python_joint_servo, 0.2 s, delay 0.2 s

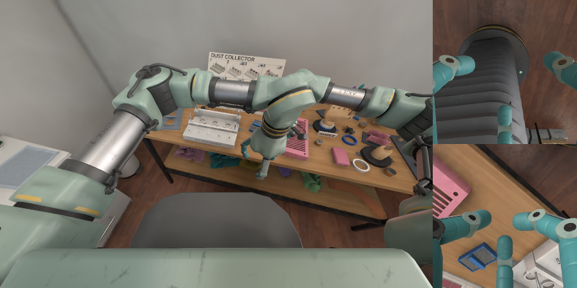R joints 89 47 -93 107 -125 106 122, 481 -240 128, 0 -1 -100, 10 100 0, 24, tips 0 -25 144, 16 9 142, -16 9 142. L joints 92 -8 -85 101 -126 116 2, 340 -138 189, 0 0 -100, 36 -93 0, 77, tips 0 53 147, 38 -22 147, -38 -22 147. Torso joints 343. Base. Head 0 52. Camera 101 -3 591, 61 0 -79, 0 -100 0
right.servo_j([1.556, 0.817, -1.616, 1.866, -2.189, 1.845, 2.134])
right.gripper.move(0.024)
right.move_thumb(0.000, -0.025, 0.144)
right.move_index(0.016, 0.009, 0.142)
right.move_middle(-0.016, 0.009, 0.142)
left.servo_j([1.609, -0.141, -1.478, 1.760, -2.196, 2.026, 0.032])
left.gripper.move(0.077)
left.move_thumb(0.000, 0.053, 0.147)
left.move_index(0.038, -0.022, 0.147)
left.move_middle(-0.038, -0.022, 0.147)
torso.move(0.343)
base.move(0.000, 0.000, 0.000)
head.move(-0.001, 0.905)

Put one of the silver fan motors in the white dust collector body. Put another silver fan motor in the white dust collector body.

right.gripper.move(0.048)
right.move_thumb(0.000, -0.032, 0.146)
right.move_index(0.028, 0.016, 0.146)
right.move_middle(-0.028, 0.016, 0.146)
left.servo_j([1.399, -0.153, -1.587, 1.771, -2.387, 1.967, 0.298])
left.gripper.move(0.052)
left.move_thumb(0.000, 0.035, 0.147)
left.move_index(0.028, -0.016, 0.147)
left.move_middle(-0.028, -0.016, 0.147)
